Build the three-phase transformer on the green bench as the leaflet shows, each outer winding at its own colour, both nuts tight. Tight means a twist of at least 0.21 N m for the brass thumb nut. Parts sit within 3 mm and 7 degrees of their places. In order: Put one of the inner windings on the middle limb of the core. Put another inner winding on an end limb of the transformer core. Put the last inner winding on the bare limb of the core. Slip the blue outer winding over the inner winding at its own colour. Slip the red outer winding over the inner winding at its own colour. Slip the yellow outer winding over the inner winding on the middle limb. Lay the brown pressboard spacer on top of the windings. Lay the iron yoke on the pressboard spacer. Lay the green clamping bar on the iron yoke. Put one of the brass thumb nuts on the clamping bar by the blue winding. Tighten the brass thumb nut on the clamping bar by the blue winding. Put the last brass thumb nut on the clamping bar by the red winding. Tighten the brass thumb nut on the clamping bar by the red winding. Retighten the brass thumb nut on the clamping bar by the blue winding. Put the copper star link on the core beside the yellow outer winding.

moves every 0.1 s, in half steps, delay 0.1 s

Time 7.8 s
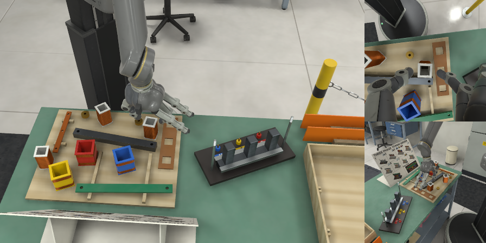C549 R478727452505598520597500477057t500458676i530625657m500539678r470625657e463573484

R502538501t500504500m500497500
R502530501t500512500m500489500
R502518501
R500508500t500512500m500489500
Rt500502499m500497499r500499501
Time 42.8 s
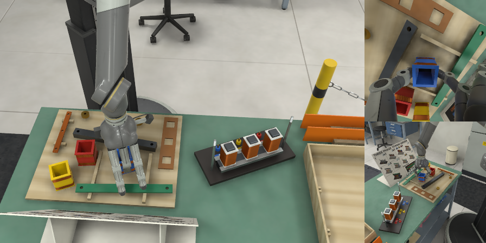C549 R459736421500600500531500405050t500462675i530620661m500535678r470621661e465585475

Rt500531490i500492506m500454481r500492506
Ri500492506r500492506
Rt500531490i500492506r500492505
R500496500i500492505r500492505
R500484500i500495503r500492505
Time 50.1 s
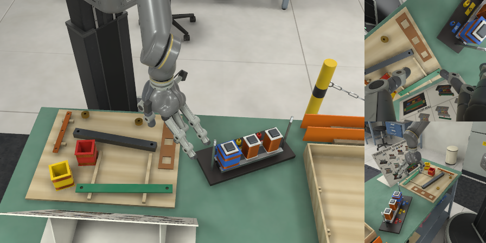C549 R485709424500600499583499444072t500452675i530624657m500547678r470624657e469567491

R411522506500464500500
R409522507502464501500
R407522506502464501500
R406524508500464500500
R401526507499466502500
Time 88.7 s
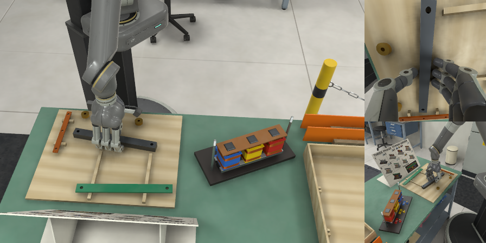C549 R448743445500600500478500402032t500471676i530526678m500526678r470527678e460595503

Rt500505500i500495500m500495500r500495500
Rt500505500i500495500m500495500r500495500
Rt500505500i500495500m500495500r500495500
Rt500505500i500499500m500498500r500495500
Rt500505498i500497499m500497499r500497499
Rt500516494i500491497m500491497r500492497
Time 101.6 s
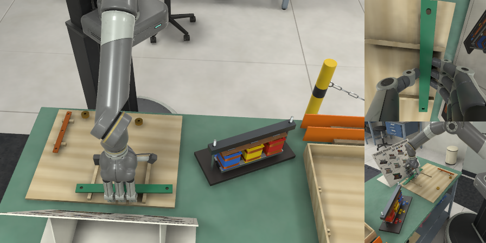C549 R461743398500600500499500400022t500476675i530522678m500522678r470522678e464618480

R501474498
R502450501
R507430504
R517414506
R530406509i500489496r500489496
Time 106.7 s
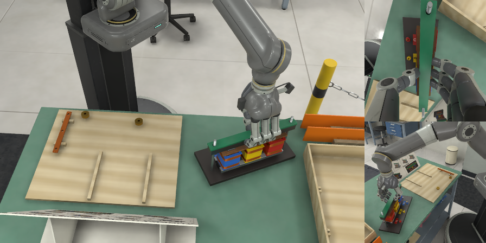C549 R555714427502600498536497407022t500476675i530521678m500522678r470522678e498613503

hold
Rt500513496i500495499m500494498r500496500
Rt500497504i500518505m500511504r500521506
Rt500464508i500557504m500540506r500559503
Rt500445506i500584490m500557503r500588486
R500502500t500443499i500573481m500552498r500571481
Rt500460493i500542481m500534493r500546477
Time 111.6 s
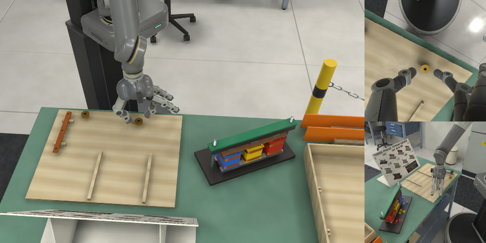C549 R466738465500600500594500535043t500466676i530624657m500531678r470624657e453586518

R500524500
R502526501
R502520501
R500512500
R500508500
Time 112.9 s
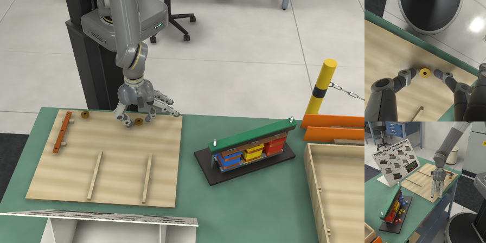C549 R467743465500600500594500535041t500467676i530624657m500531678r470624657e455588513

Rt500505499m500493498r500500501
Rt500514495i500494505m500480492r500495505
Rt500522491i500493506m500467485r500493506
Rt500525490i500493506m500465483r500491508
Rt500524490i500492506m500465483r500491507
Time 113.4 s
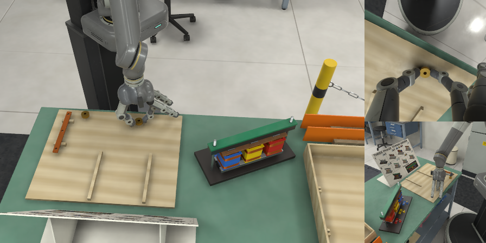C549 R467743465500600500594500535021t500476675i530619662m500520677r470619662e455588513

Ri500492506r500493505
Ri500492506r500494504
R500496500i500492505r500495504
R500486500i500492505r500494504
R504472498
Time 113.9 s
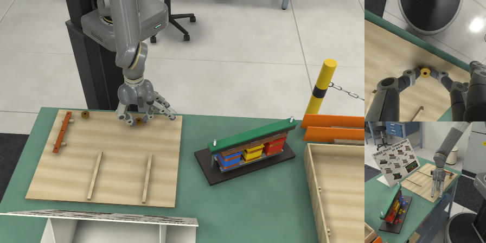C549 R467742465500600500594500535020t500477675i530607670m500520677r470609670e454588514

R518456486500496500500i500493504r500498501
R537444471500492500500
R551442459500480500500r500499500
R558446451500468500500i500497501r500497501
R558454451500464500500r500496502
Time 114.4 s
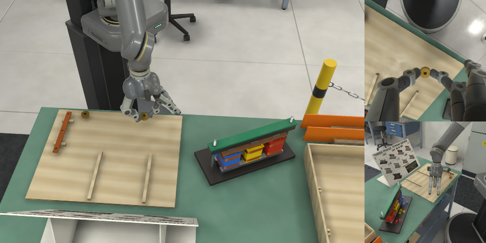C549 R474730459500600500591500542020t500477675i530600674m500520677r470605672e455585520

R553462455500464500500i500498501r500495502
R551464459500464500500i500497501r500495503
R549466460500464500500
R548470461500462500500r500496502
R545470462500462500500r500499500
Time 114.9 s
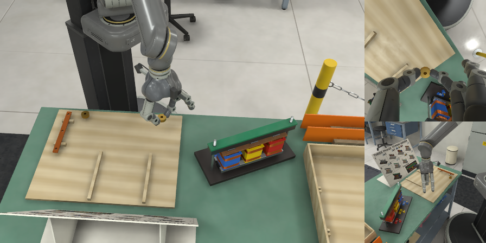C549 R489719447500600500570500571020t500477675i530595676m500520677r470598675e457587516

R545470462500464500500
R545470462498464499500r500499500e516512482
R546470463498464499500
R546468463500464500500
R549468460500464500500
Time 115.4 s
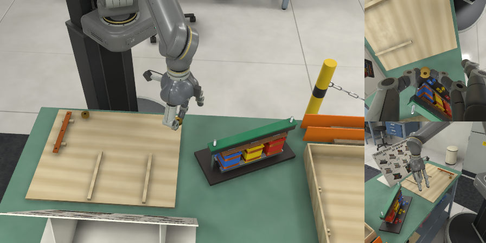C549 R503710436500600500537501593020t500477675i530595676m500520677r470595676e461591509

R550468458500464500500
R555466457500464500500
R558466451498464499500
R558472451499470497500
R556480455500476500500
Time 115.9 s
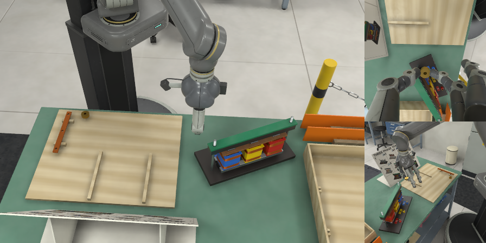C549 R518700423500600500503500600020t500477675i530595676m500520677r470595676e467599499

R543498465
R531514477498496499500
R513520487
R502516497
R500510500
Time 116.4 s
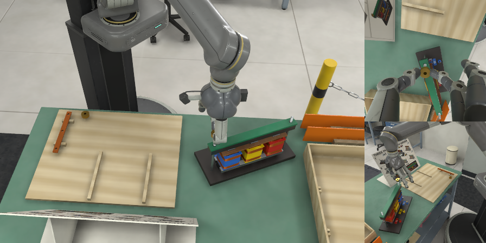C549 R526702416500600500495500600020t500477675i530595676m500520677r470595676e471606493

hold
hold
hold
R499502502
R499506502
R500508500
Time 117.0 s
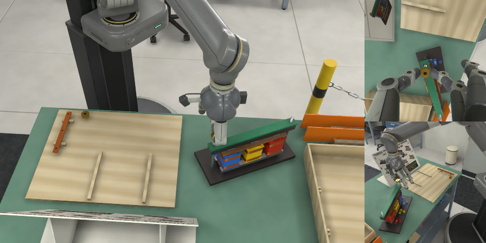C549 R526703416500600500495500600020t500477675i530595676m500520677r470595676e471606493

R500508500
R500508500
R500508500
R500506500
R500504500
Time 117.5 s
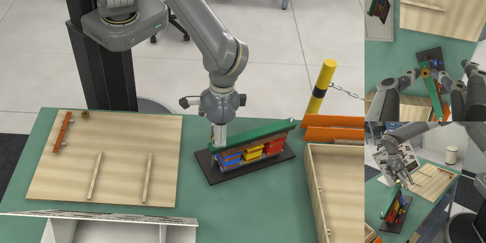C549 R526705416500600500495500600020t500477675i530595676m500520677r470595676e471606493

hold
hold
hold
R500506500
R500514500
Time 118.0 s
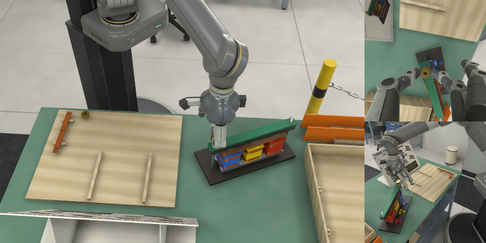C549 R526706416500600500495500600020t500477675i530595676m500520677r470595676e471606493

R500514500
R500510500500506500500
R499506502500534500500
R499502502500566500500
R500502500500588500500
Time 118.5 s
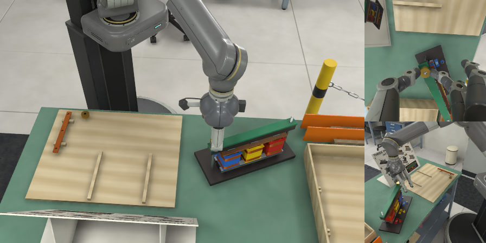C549 R526709416500600500513500599020t500477675i530595676m500520677r470595676e472607492

R499502502500600500500
R499502502500606500500
R499502502500606500500
R499502502500606500500
R499502502500606500500
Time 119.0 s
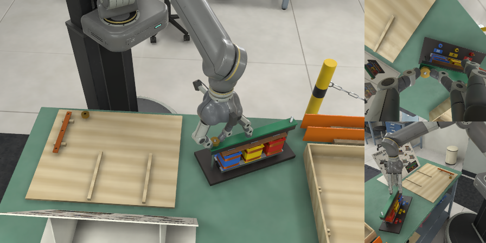C549 R526709416500600500593500536020t500477675i530595676m500520677r470595676e479606496

R501502503500606500500
R501502503500606500500
R501502503500604500500
R501502503500604500500
R501502503500606500500
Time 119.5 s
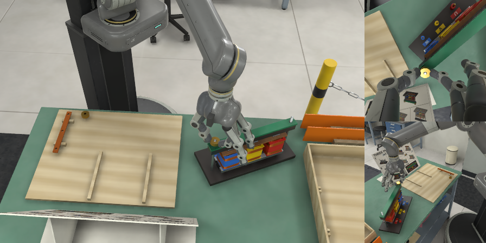C549 R526709416500600499579499439020t500477675i530595676m500520677r470595676e485606500

R502502504503606499500
R503502502503604499500
R503502502500604500500e534508517
R503502502500604500500
R503502502500606500500
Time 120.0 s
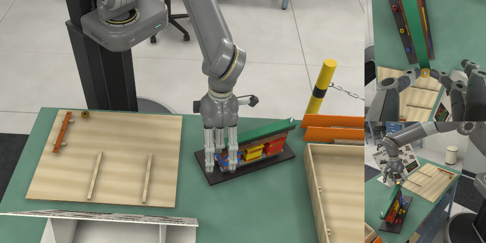C549 R526709416500600500490500400020t500477675i530595676m500520677r470595676e493608504

R503502502500606500500
R503502502500604500500
R502502501501604498500
R502502501501606498500
R502502501502606501500
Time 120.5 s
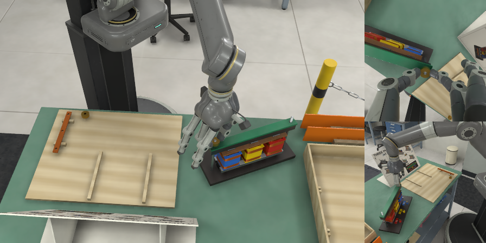C549 R526709416501600500410500456019t500477675i530595676m500520677r470595676e500611508

R503502499502604501500
R501502498500604500500
R500502500500606500500
R500502500500604500500
R500502500500602500500t500518493m500474489
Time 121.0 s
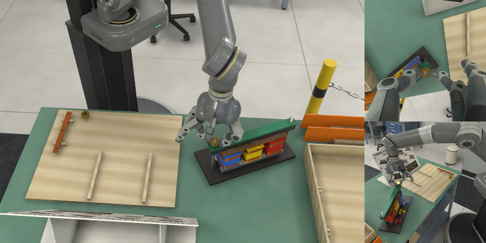C549 R526709416500600500415500553019t500477675i530595676m500520677r470595676e509617511

R500502500500594500500t500506498m500491497e535532512
R500502500500580500500t500499500m500501500
R500502500500546500500t500498500m500502500
Rt500497500m500503500
Rt500496500m500503500
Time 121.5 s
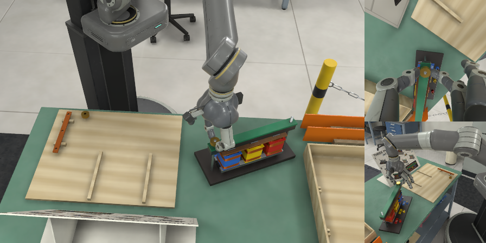C549 R526709416500600500458500591024t500475675i530595676m500523677r470595676e515622513

Rt500493500i500514492m500506500r500514492
Rt500495500i500517491r500520489
R498500499500496500500i500517490r500520488
R500500500500470500500i500514490r500515489
R500498500500438500500t500499500i500513490r500510492
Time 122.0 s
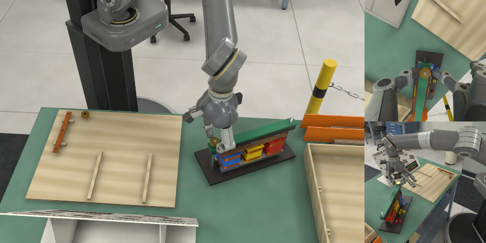C549 R526709416500600500454500589036t500469676i530612667m500528677r470615665e515622513

R500498500500414500500r500507494
R498500499500400500500i500506495m500501500r500504496
R500500500500396500500i500503498r500502498
R500498500500396500500
R499498502500396500500
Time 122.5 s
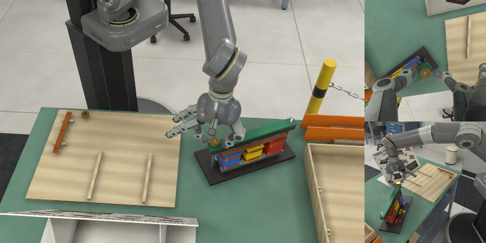C549 R526709416500600500402500521038t500468676i530625657m500529677r470624657e507616510

R500498500500396500500
R500500500501398498500
R500500500501396498500
R500498500500396500500
R499498502498396499500
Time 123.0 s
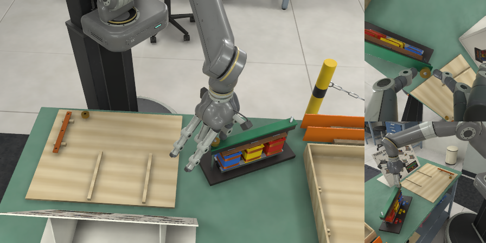C549 R526709416500600500431500428038t500468676i530625657m500530677r470624657e498611506

R500500500500396500500
R498500499500398500500
R500500500500396500500
R499498502500396500500
R500498500500396500500
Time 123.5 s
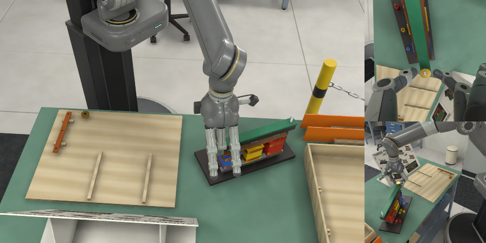C549 R526709416500600499534500406038t500468676i530625657m500530677r470624657e489607502

R500500500500398500500
R500500500500398500500
R500498500500396500500
R500498500500396500500
R500500500500396500500
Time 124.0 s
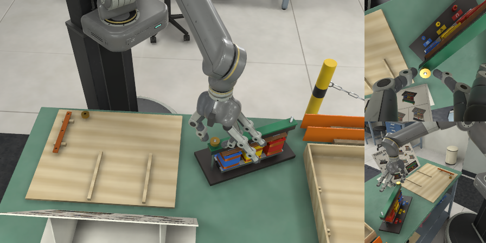C549 R526709416500600499595500469038t500468676i530625657m500530677r470624657e483606499

R500500500502396501500
R500500500502396501500
R500500500500396500500
R500500500500396500500t500503500m500498500e484500492
R500500500500396500500t500511500m500489500
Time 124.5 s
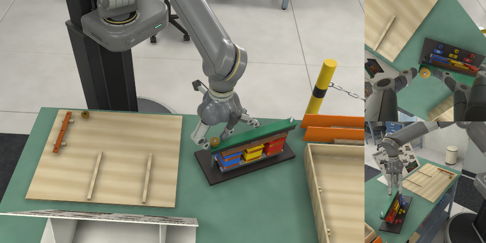C549 R526709416500600500570500572038t500469676i530625657m500529677r470624657e476606495

R502500501500398500500
R498500499500408500500t500502500m500498500
R500500500500420500500t500508497i500497502m500489496r500496504
R502500501500452500500t500516493i500494505m500475489r500493506
R500500500500484500500t500523490i500493506m500466483r500493506
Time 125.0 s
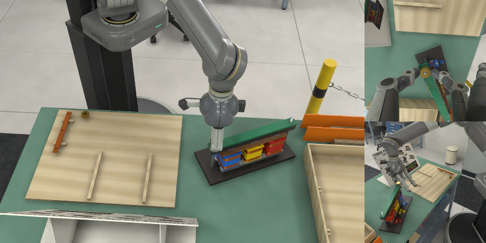C549 R526709416500600500499500600021t500476675i530621660m500521677r470622660e472607492

Ri500492506m500468484r500492506
R500498500t500523490i500492506m500467484r500492506
Ri500492506r500492506
Rt500523491i500492505r500492505
Ri500492505r500492505
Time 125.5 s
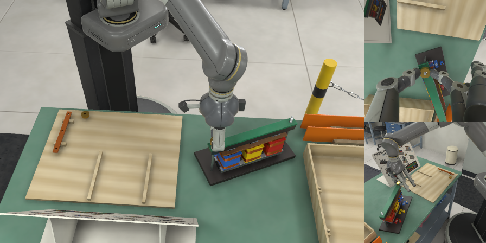C549 R526709416500600500498500600020t500477675i530611668m500520677r470611668e472607492

R499496502i500493504r500492505
Ri500492504r500492504
hold
Ri500494503r500496502
Ri500494503r500495502
